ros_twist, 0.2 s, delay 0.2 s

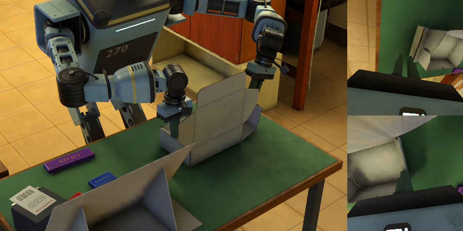R 523 -114 88, 0 -1 -100, -1 -100 1, 0. L 525 243 99, 0 -36 -93, -1 -93 36, 13. Base. Camera 1732 -1093 1145, -66 53 -54, 63 78 0

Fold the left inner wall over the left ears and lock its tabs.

right_twist: {linear: {x: 0.000, y: 0.000, z: 0.000}, angular: {x: 0.00, y: 0.00, z: 0.00}}
right_gripper: {position: 0.000}
left_twist: {linear: {x: 0.000, y: -0.090, z: -0.085}, angular: {x: -0.16, y: 0.00, z: -0.01}}
left_gripper: {position: 0.017}
cmd_vel: {linear: {x: 0.000, y: 0.000}, angular: {z: 0.00}}
